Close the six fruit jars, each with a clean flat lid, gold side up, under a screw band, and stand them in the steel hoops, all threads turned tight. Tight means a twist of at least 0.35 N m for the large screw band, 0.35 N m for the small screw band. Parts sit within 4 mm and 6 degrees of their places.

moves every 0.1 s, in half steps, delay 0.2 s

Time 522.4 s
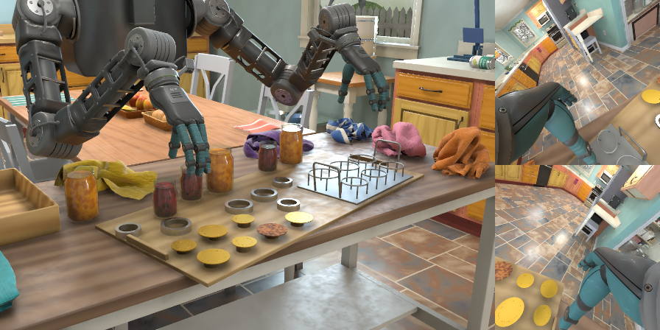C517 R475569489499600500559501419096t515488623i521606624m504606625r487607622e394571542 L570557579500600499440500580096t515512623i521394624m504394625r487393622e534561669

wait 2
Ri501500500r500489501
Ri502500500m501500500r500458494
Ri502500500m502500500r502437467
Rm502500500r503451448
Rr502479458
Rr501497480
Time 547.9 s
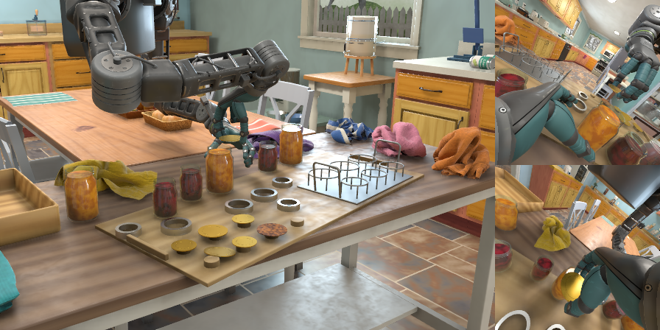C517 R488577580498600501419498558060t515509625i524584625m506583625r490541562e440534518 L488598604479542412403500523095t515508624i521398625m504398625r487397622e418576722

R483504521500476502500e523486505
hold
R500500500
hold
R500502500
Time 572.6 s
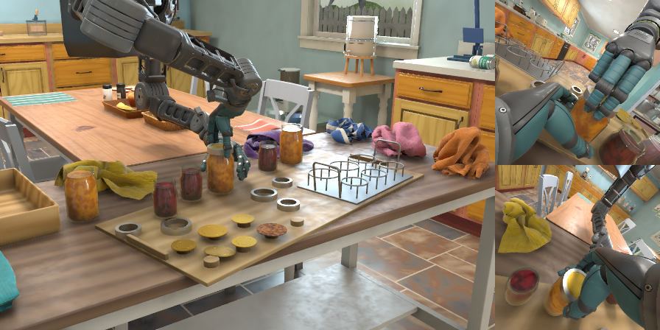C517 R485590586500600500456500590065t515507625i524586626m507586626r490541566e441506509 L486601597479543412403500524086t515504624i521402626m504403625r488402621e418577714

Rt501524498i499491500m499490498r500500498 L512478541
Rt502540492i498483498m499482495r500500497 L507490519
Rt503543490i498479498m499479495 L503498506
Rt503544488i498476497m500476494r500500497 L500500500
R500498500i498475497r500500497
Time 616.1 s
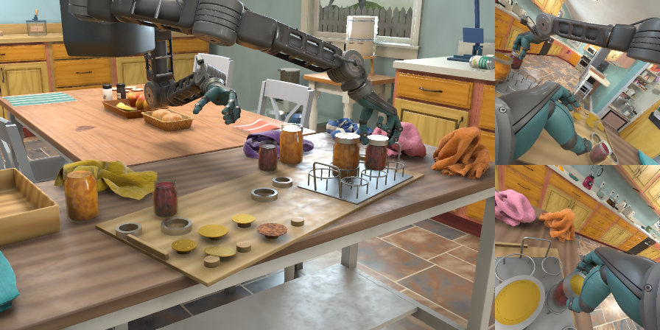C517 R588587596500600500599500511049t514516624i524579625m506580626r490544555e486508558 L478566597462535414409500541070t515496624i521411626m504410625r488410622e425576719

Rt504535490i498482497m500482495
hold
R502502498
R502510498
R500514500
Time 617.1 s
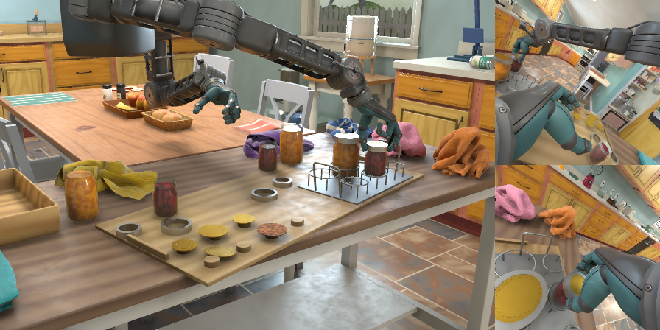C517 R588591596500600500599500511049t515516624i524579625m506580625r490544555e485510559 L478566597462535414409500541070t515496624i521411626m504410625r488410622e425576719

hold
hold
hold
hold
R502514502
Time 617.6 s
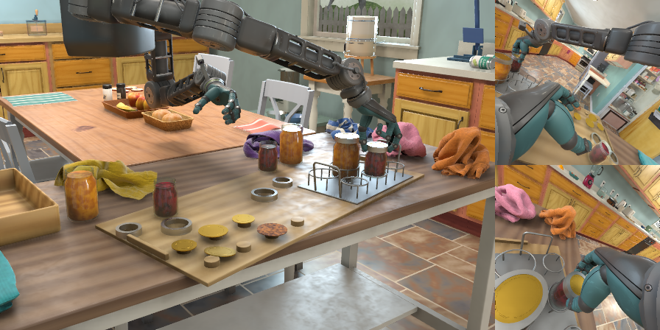C517 R588591596500600500599500511049t515516624i524579625m506580625r490544555e486510559 L478566597462535414409500541070t515496624i521411626m504410625r488410622e425576719

R502530502
R500534502
R502522500
R502510498
hold
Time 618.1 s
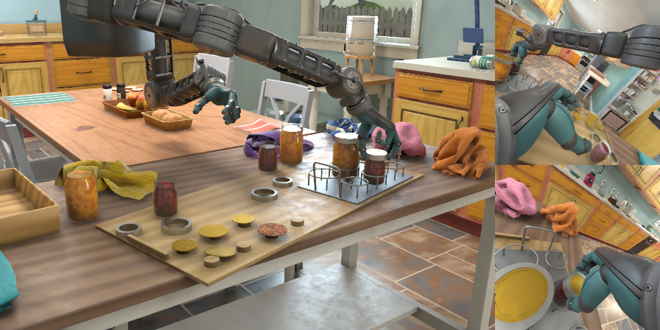C517 R588597596500600500599500511049t515516624i524579625m506580625r490544555e485515563 L478566597462535414409500541070t515496624i521411626m504410625r488410622e425576719

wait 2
R500502500t501519497i499491499m500491498
Rt501500500i500499500m500499500
Rt500498500i500502500m500502500
Rt500497500i500504500m500504500
Rt500489499i500511500m500511500r500499502
Rm500510500r500499505
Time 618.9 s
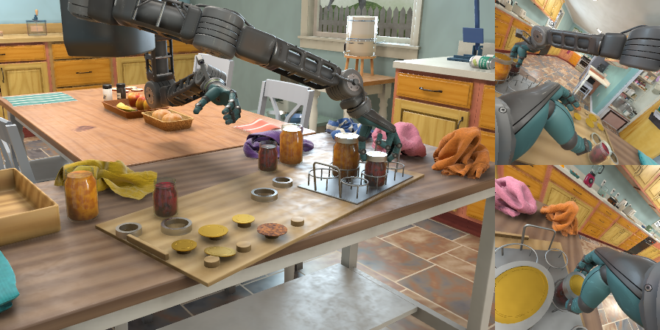C517 R588598596500600500599500511054t515513625i524581625m507581625r490544555e485515563 L478566597462535414409500541070t515496624i521411626m504410625r488410622e425576719

Rt500494500i500503500m500503500r500499505
Rt500500501r500499505
Rr500499505
Rt500502500r500499504
Rr500499503
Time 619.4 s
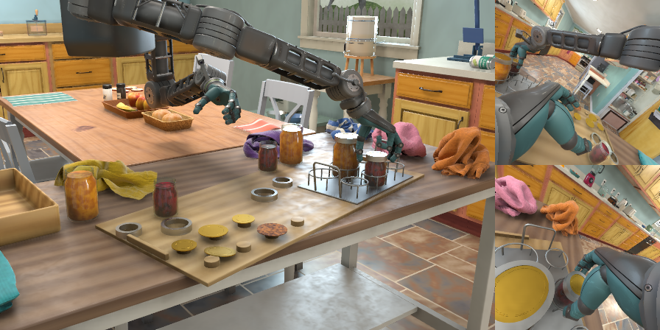C517 R588598596500600500599500511070t515504625i524588626m507589625r490542562e485515563 L478566597462535414409500541070t515496624i521411626m504410625r488410622e425576719

hold
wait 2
R500490500
R500470500
R500444500e503460477
R500422500e502448471
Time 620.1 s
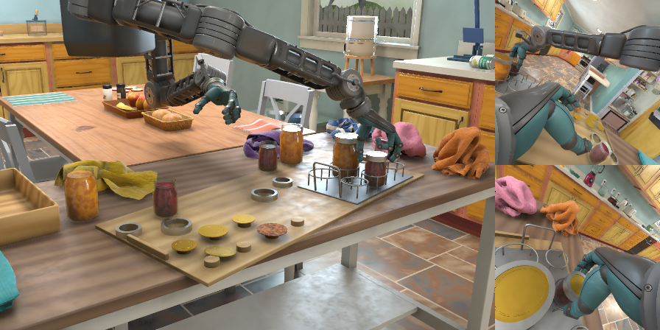C517 R588596596500600500599500511068t515505624i524588626m507588625r490541566e485514561 L478566597462535414409500541070t515496624i521411626m504410625r488410622e425576719

R500420498e500452474
R498436500
R498462502 L500500500
R500484502
hold
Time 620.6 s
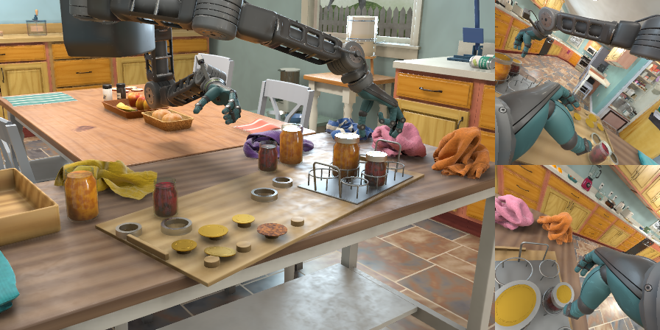C517 R588578596500600500599500511068t515505624i524588626m507588625r490541566e485503555 L478566597462535414409500541070t515496624i521411626m504410625r488410622e425577719

hold
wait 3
R498502500
hold
hold
hold
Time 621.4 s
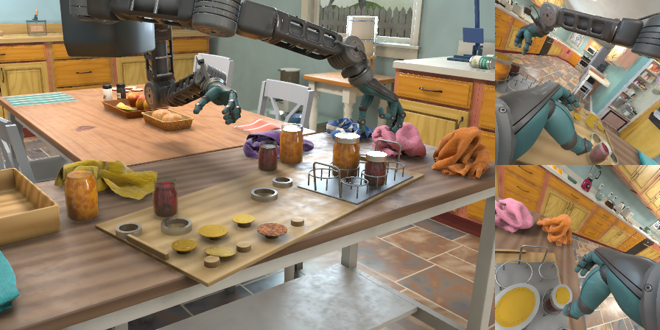C517 R588578596500600500599500511068t515505624i524588626m507588625r490541566e485503555 L478566597462535414409500541070t515496624i521411626m504410625r488410622e425577719

B500500496
B500500483
B500500468
B500500463
B500500473
R500500502
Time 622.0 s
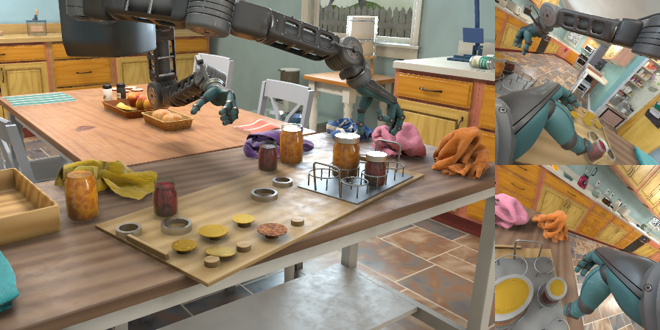C517 R584578585500600500600500505068t515505624i524588626m507588625r490541566e478503549 L475566593457535417411500546070t515496624i521411626m504410625r488410622e430577717

hold
hold
hold
hold
R482504486500488500500t500503500m500499500 L496516486t500505500i500495500m500495500r500495500
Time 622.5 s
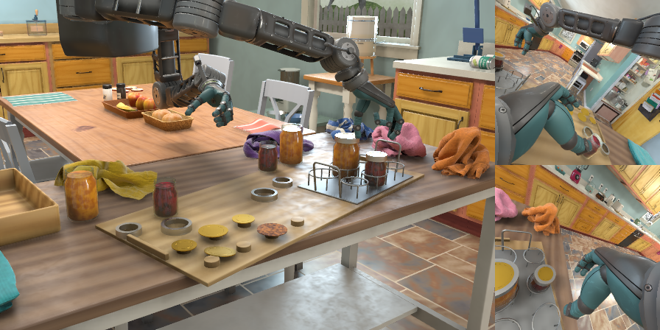C517 R582578579500600500600500502068t515505624i524588626m507588625r490541566e476503548 L473566591454535418413500549070t515496624i521411626m504410625r488410622e432577717

R460508471500476500500t500512500i499495500m500494499r500500499 L492534471500502500500e519502491
R434516448500464500500t500505500i499498500m500497500r500499500 L485554448500504500500e534502485
R419518436500452500500t501514499i499492500m500492499r500500498 L485572435500504500500
R405520428500448502500t500495500i500501500m500501500r500500501 L482582428500504500500
R401522427502446502500 L478584424500506500500
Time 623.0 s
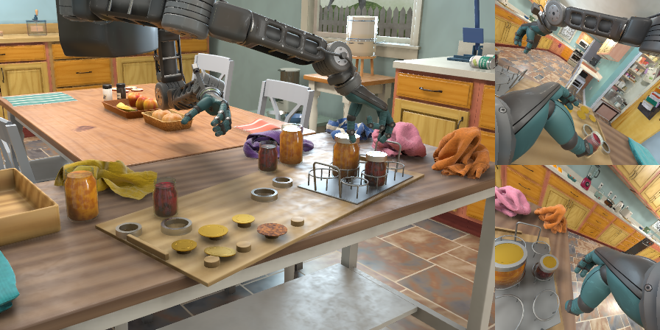C517 R570580570500600499596500527054t515515624i523584626m507583625r490540565e466504532 L471577581452534419414500551079t515500624i521406626m504406625r487405622e436577713

R403522428502446500500 L480584428500506500500
R405520428500446500500e426524446 L485578433500504500500
R405520426500446502500e432518457 L487562447
R405520426502446502500e435518465 L491542465502502500500
R403522428502446502500e440516472 L496522484
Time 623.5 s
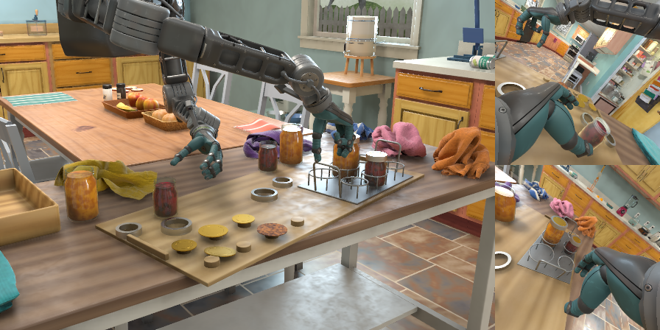C517 R544586550500600499572500570062t515508624i523586626m507585625r490540566e445510515 L466598562448533421416500555080t515500624i521406626m504405625r487405622e444577699

R403522428500446500500e448512477
R405522426500446500500e457508482
R403522426500448502500e464506485
R405520426500448502500e468502488
R405522426500446502500e468496490
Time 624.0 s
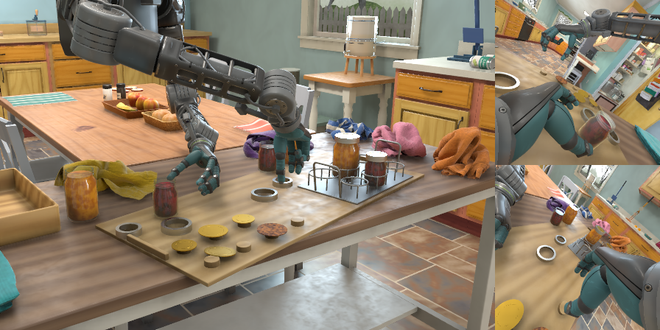C517 R518592530501600500530500595062t515508624i523586626m507585625r490540566e430513509 L465601560448534422417499555080t515500624i521406626m504405625r487405622e445576697

R405522426500446502500
R405522426500448502500
R405522426500448500500
R405522426498448500500
R405522428498446502500
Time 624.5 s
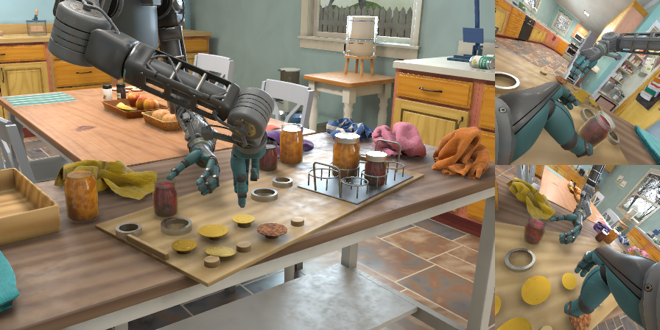C517 R494597513501600500486500599062t515508624i523586626m507585625r490540566e422513506 L465601560448534422417499555080t515500624i521406626m504405625r487405622e445576697

R412524433498448502500
R435526450498458500500 L500500500
R459528469500470500500
R482520486500484502500
hold
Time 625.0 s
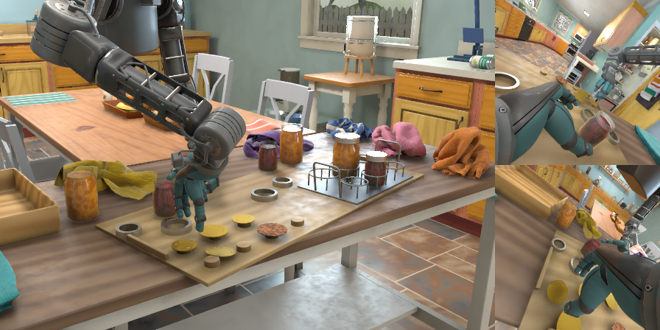C517 R472604496501600500443500582062t515508624i523586626m507585625r490540566e417513505 L465601560448534422417499555080t515500624i521406626m504405625r487405622e445576697

R502500500
hold
hold
hold
R502514500e512500502
R502530498502500502500
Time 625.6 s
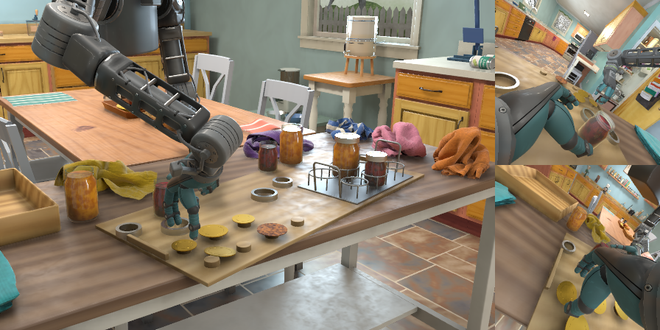C517 R471605495500600500441500581062t515508624i523586626m507585625r490540566e418514505 L465601560448534422417499555080t515500624i521406626m504405625r487405622e445576697

R500538498
R498542500502500502500
R498532500
R500522500
R502510500
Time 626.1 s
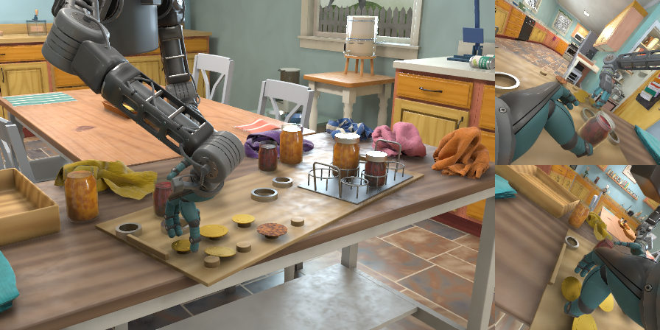C517 R471613495499600502441497581062t515508624i523586626m507585625r490540566e423518508 L465601560448534422417499555080t515500624i521406626m504405625r487405622e445576697

R500504500
hold
hold
R498496500t500505500i500496500m500495501
R498492500
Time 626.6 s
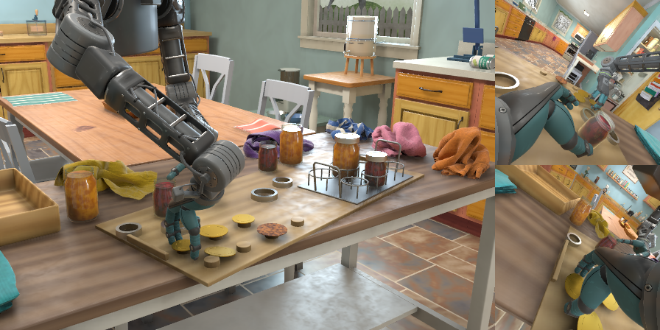C517 R471615495499600502441498581062t515508624i523586626m507585625r490540566e424519508 L465601560448534422417499555080t515500624i521406626m504405625r487405622e445576697

Ri500496500m500495500
Rt500504500i500495500m500495500
Rt500504500
Rt500502500i500499500m500498500r500500499
Rt500502500i500499500m500498500r500500498
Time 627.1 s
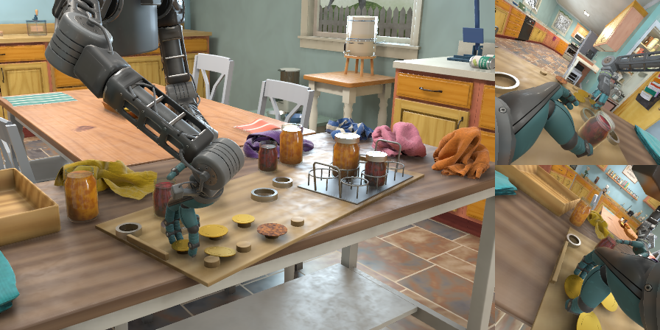C517 R471614495499600502441498581049t515515625i523579626m506578626r490540566e423518508 L465601560448534422417499555080t515500624i521406626m504405625r487405622e445576697

Rt500503500
Rr500500498
R500496500i500498499m500497499
R500484500i500498500
R499468504t500503499r500500499
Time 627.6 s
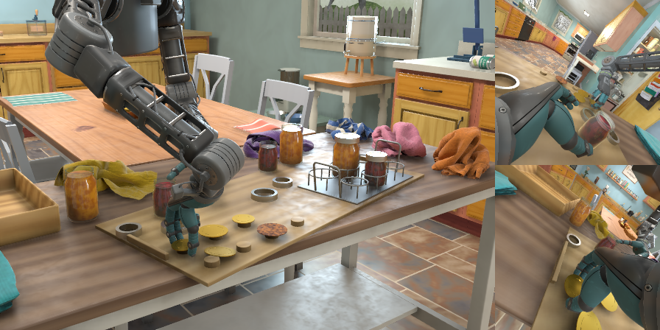C517 R471614495499600502441498581047t515516625i523578625m506577626r490540563e423518508 L465601560448534422417499555080t515500624i521406626m504405625r487405622e445576697

R489446526
R481432553500498502500
R469434583502494502500t499502500
R464442604502486500500
R461446610502478500500r500500501
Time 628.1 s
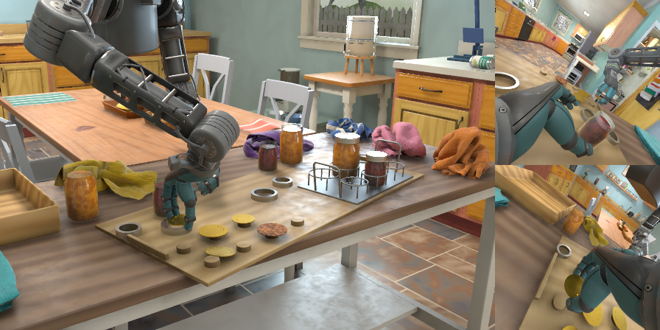C517 R466598509499600502438498579046t515516624i523577626m506576625r490540562e411510504 L465601560448534422417499555080t515500624i521406626m504405625r487405622e445576697

R461446610500472502500t500502500i501500500m500499500
R463446610500470502500
R464450606502470502500
R471472585502476502500
R479492555502484500500r500500501
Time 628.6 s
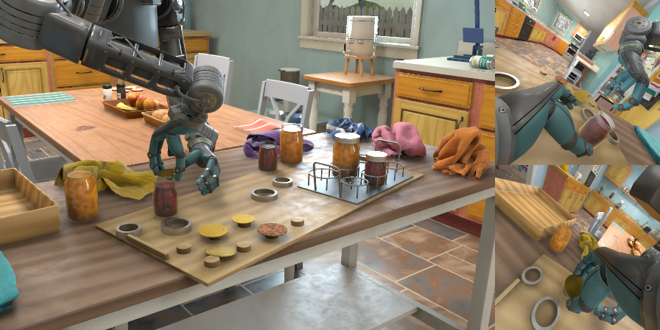C517 R457585535498600501422498562046t515516624i524577626m506577625r490540563e401504502 L465601560448534422417499555080t515500624i521406626m504405625r487405622e445576697

R490500528502492500500t501501500
R497502508
hold
hold
R502520500
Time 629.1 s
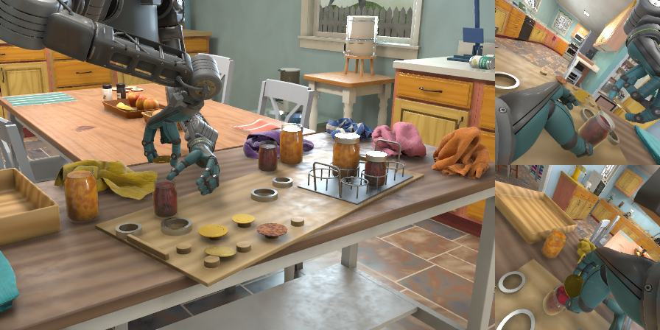C517 R455584543498600501417498556047t516515624i524577626m506577625r490540564e402505502 L465601560448534422417499555080t515500624i521406626m504405625r487405622e445576697

R502538498e518508502
R502546500t499501500e520508501
R504544497500500500500
R500534500
R500522500t500502500
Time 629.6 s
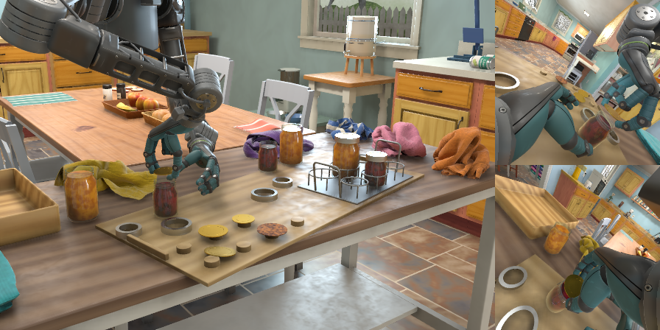C517 R455593543498600502417497556047t515515624i524577626m506577625r490540564e406507503 L465601560448534422417499555080t515500624i521406626m504405625r487405622e445576697

Ri499500500
R500506498
Rt501503500m500498500
Ri500499500r500500499
R500500500
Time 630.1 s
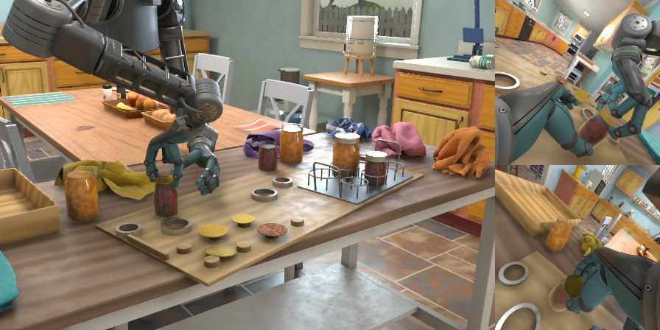C517 R455596543498600502417497556047t515515624i523578626m506577625r490540564e406508503 L465601560448534422417499555080t515500624i521406626m504405625r487405622e445576697

hold
Rt500501500m500499500
Rt500499500i500501500m500501500r500500501
Rt500497500i500504500m500504500
Rt500495500i500506500m500506500
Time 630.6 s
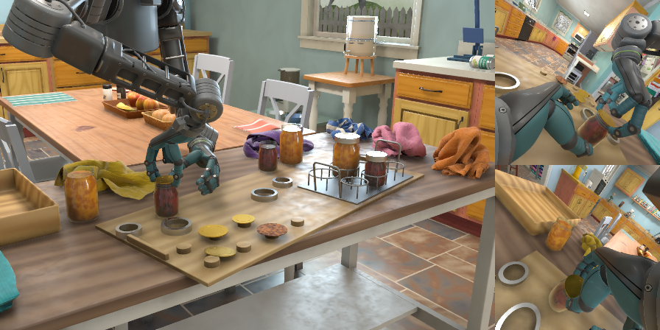C517 R455596543498600502417497556048t514515624i524577626m506577626r490540564e406508503 L465601560448534422417499555080t515500624i521406626m504405625r487405622e445576697

Rt501490500i500510500m500510500r500500501
Rt500493500i500507500r500500501
Rr500500501
Rt500499500r500500501
hold
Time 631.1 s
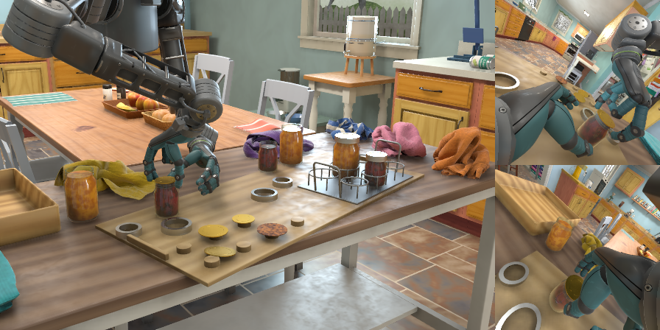C517 R455596543498600502417497556067t515506625i524588626m506588626r490540565e406508503 L465601560448534422417499555080t515500624i521406626m504405625r487405622e445576697

R500496500
R497476496
R492460485500498500500
R471488449500490500500
R450528416500480498500
R438550402498468498500
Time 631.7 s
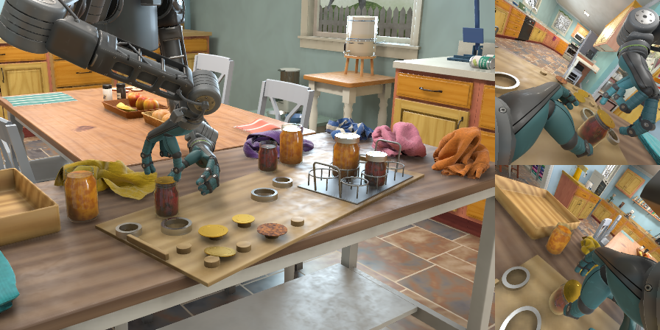C517 R453592538498600502415498553068t515505625i524588626m506588626r490540566e402505502 L465601560448534422417499555080t515500624i521406626m504405625r487405622e445576697

R441554405497460496500
R458552429498464498500
R474544455498472498500
R489526481
R495508495500496500500
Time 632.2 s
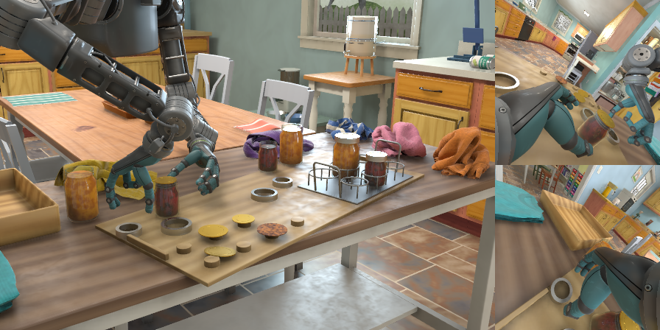C517 R439606516500600500403500524068t515505625i524588626m506588626r490540566e395504503 L465601560448534422417499555080t515500624i521406626m504405625r487405622e445576697

R500500500
hold
R502504502 L497502496
R500522500 L491508481
R498538500 L482516460
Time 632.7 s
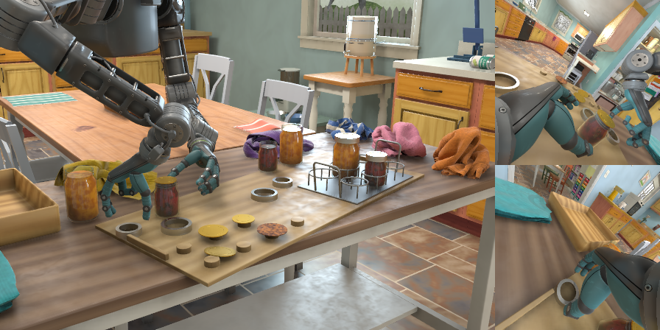C517 R439607516500600500403500524068t515505625i524588626m506588626r490540566e396505503 L464601559448534422417499555080t515500624i521406626m504405625r487405622e445576696

R498540500 L470524446e505490451
R500530500 L464526440500500498500e511486446
R500516500 L469522452e508488455
R500506500 L480514468e502492467
L490508485
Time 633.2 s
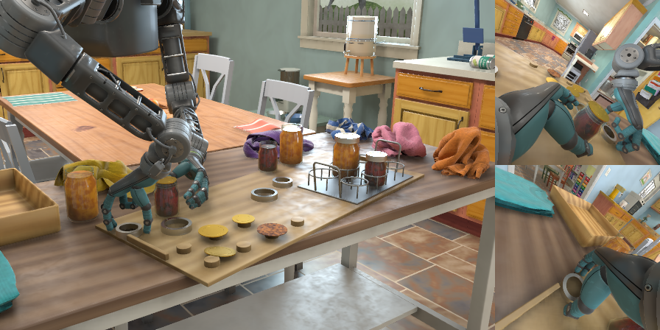C517 R439615516500600500403500524068t515505625i524588626m506588626r490540566e399508503 L457606547448534422417500555080t515500624i521406626m504405625r487405622e446574684

hold
hold
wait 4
R500498498
hold
hold
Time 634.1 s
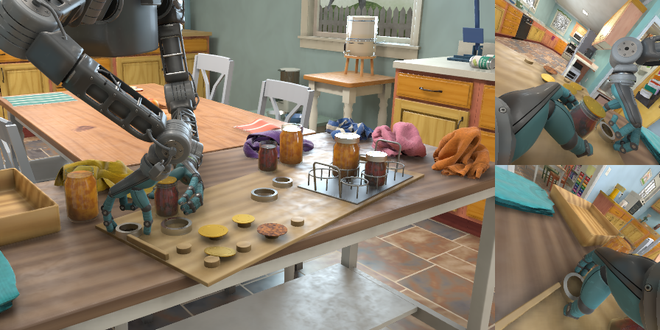C517 R439615516500600500403500524068t515505625i524588626m506588626r490540566e399508503 L456607545448534422417500555080t515500624i521406626m504405625r487405622e446573682

hold
Rt500511500i500490500m500488500 Lt500487500i500510500m500512500r500512500
R498500500 Li500511500
Rt500500499i500499500m500500499 Lt500488500i500510500m500512500r500511500
Rt501511499i500497500m500496499r500500499 Lt500490500i500510500m500511500r500510500
Rt502529494i499488498m500488496r500500497 Lt500502500i500509500m500505500r500505500
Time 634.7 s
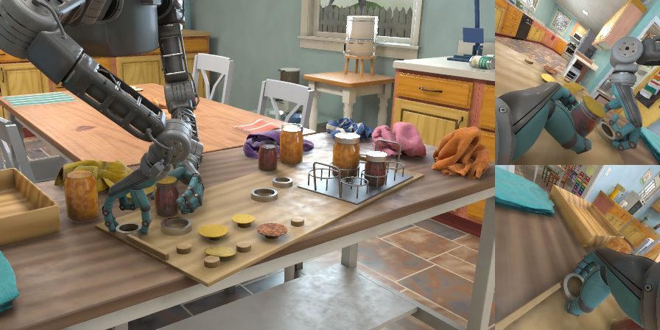C517 R439614516500600500403500524053t515512625i524580626m506580626r490540566e399508503 L456607545448534422417500555059t515490624i521415626m504416625r488416622e446573682

Rt504543487i498478496m499478494 Lt500501500i500499500m500500499r500504500
Rr500500497 Lt501482498i499505499m500503499
Rt503538488i498478495m499478494r500500497 Lt502463492i499514497m500507498r500505499
Rt502534491i498480496m500480495 Lt504455487i499523495m500513497r500506499
Rt501528493i499485497m501484496r500500497 Li500524495r500507499
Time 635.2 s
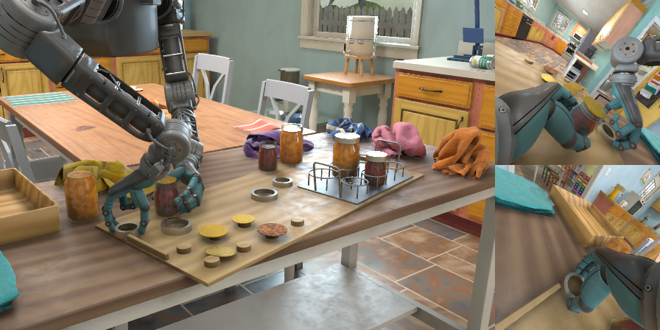C517 R438614516500600500403500524049t516516624i524580626m505580625r490540562e399508503 L456607545448534422417500555052t515487624i521420626m504420625r487422622e446573682

Rt500522496i499489499m501488498 Lt503456486i500526494m501516497
Rt500516497i499492499m501491498r500501497 Lr501507499
Rt500512499i499494500m500493499 Lt502457487
Rt500509499i499495500m500494499r500501498 Lt502460488i499523495m500514497
R500488500t501513499i499494500m500492499r500501499 Lt501464490i499520496m500512497r500506499
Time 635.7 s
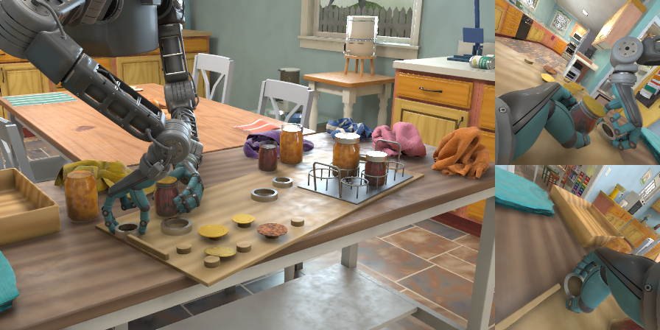C517 R438614516500600500403500524050t515515624i524579625m507580625r490541558e399508503 L456607545448534422417500555051t516487625i522421625m504421625r487423622e446573682

R500464500t501520497i499491499m500490498r500501499 Lt500467492i499517497m500511498r500505499
R503432504500494500500t502526495i499488498m500487497r500501499 Lt500470493i499516497m500510498
R508402511500486500500 Lt500471494r501504499
R518396532500474500500i499488498m500486497 Lt500472494i500515497
R536410560500462500500t502524495m499487497 Lt500471494
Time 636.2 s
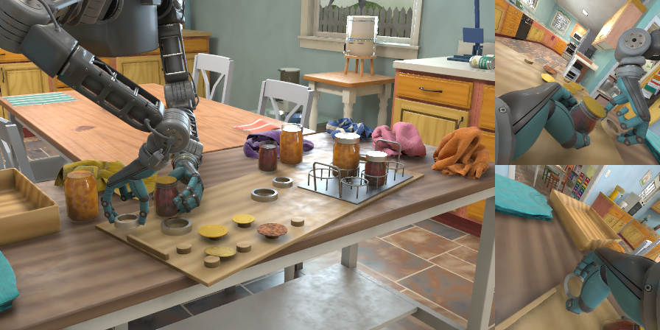C517 R439601517500600500402500519050t515514624i524579626m507579625r490543556e393503503 L456607545448534422417500555051t516488624i521421625m504421625r487423622e446573682

R552438586500454500500 Lt501469493i500516497
R562468600500452500500t501522496i498490498m500488497e587528498 Lt501466492i499518497m501511498
R555494591500458500500 Lt501464491
R541510563500468500500t501521497i499490499m500489498 Lt501463491i499519496m500512497
R521514535500480502500t501521496 Lm500512497
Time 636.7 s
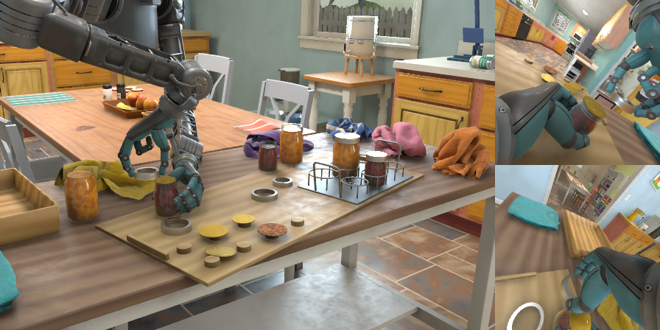C517 R451586536501600500401500484050t515514624i524579625m506579625r490543556e407506503 L456607545448534422417500555051t515488624i521421625m504421625r488423621e446573682

R508508515
hold
hold
hold
R502506502506500499500
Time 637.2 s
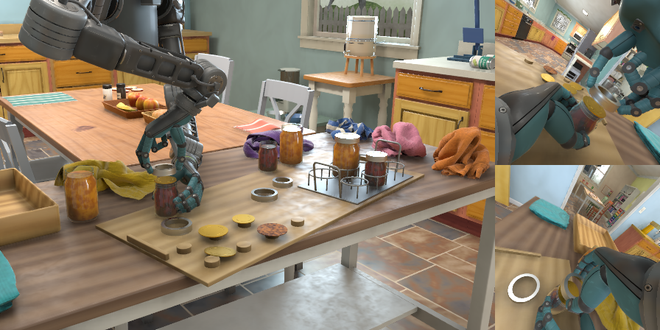C517 R455588543500600500404500472050t515515624i524579626m506579626r490543556e413509504 L456607545448534422417500555051t515488624i521421625m504421625r488422621e446573682

R502514502510500499500
R502518502
R500518502 Lt501464491
R502518502
R502516500
